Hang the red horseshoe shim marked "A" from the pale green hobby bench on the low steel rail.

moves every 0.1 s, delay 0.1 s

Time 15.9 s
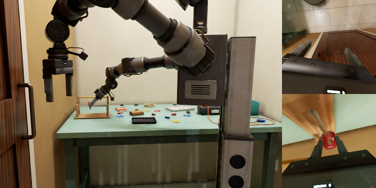C509 R411583654431572494509500400042e483512604 L431534443500600500479500402110e476453402

R500506500
R500505500
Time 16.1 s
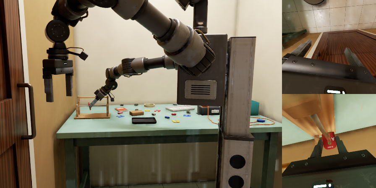C509 R411584654431572494509500400042e484513604 L431534443500600500479500402110e476453402

R500504500
R500502500
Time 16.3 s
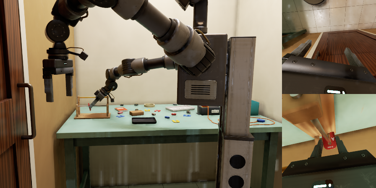C509 R411585654431572494509500400042e484514605 L431534443500600500479500402110e476453402

R501502500
R501502500
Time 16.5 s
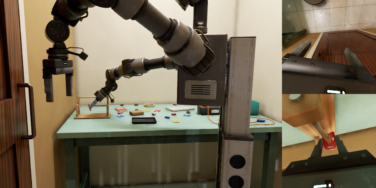C509 R411586654431572494509500400042e484514605 L431534443500600500479500402110e476453402

R500500500
hold
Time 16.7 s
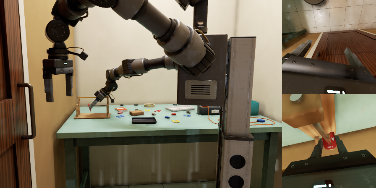C509 R411586654430572494509500400042e484514605 L431534443500600500479500402110e476453402

hold
hold
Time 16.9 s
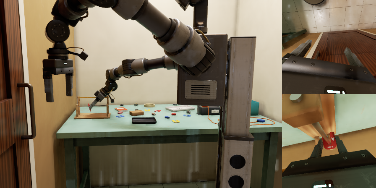C509 R411586654431572494509500400042e484514605 L431534443500600500479500402110e475453402

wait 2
R500500500500500500520
hold
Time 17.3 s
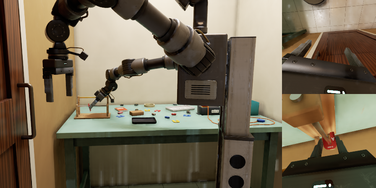C509 R411586654431572494509500400042e484514605 L431534443500600500479500402110e475453402

hold
hold
